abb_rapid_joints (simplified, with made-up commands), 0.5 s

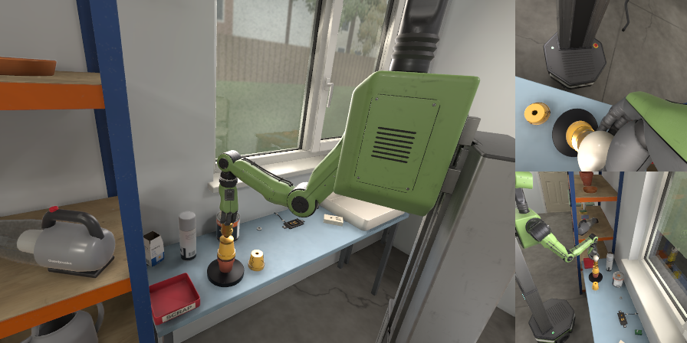R joints 24 -4 85 -109 -132, 526 -167 297, 41 -39 -82, -55 62 -57, 52, tips 15 13 124, 21 80 125, 4 80 125, -13 75 122. Torso joints 937. Base. Camera 55 555 812, 42 -83 -36, -88 -47 7
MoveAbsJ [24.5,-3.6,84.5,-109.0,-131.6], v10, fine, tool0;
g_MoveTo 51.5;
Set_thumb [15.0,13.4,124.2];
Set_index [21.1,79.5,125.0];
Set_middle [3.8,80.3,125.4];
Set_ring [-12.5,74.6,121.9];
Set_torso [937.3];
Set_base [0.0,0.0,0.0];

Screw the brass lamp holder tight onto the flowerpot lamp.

MoveAbsJ [32.1,-2.8,71.0,-103.1,-69.0], v150, fine, tool0;
g_MoveTo 36.5;
Set_thumb [16.0,23.7,123.4];
Set_index [20.9,71.6,125.0];
Set_middle [3.8,74.9,124.5];
Set_ring [-12.5,72.7,121.9];
